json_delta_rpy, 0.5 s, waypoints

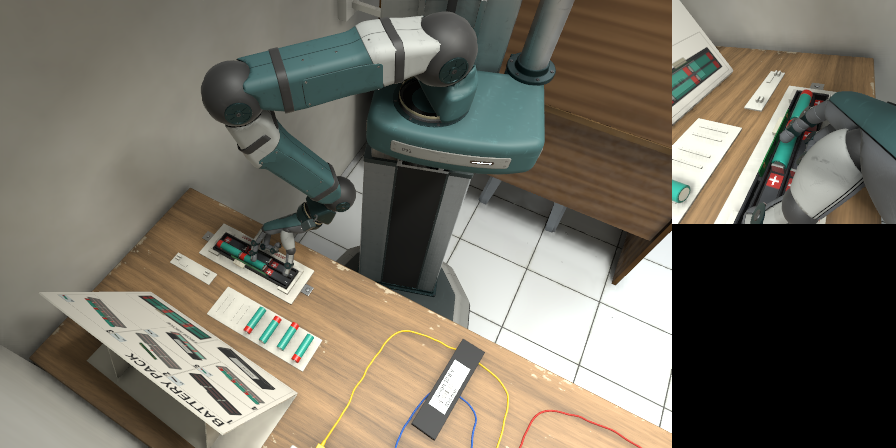R 256 -292 842, 67 -12 -73, -30 -95 -12, 50, tips 15 2 124, 20 91 125, 7 44 74. Base. Camera 756 -7 1832, -54 -14 -83, -22 98 -2

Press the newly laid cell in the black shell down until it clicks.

{"arm": {"position": {"x": 3.5, "y": 1.4, "z": -8.5}, "rotation": {"roll": 1.5, "pitch": 0.1, "yaw": 0.0}, "thumb": {"thumb_x": 0.0, "thumb_y": 0.2, "thumb_z": 0.0}, "index": {"index_x": -7.1, "index_y": 1.6, "index_z": 0.1}, "middle": {"middle_x": 0.0, "middle_y": -0.6, "middle_z": -0.6}}}
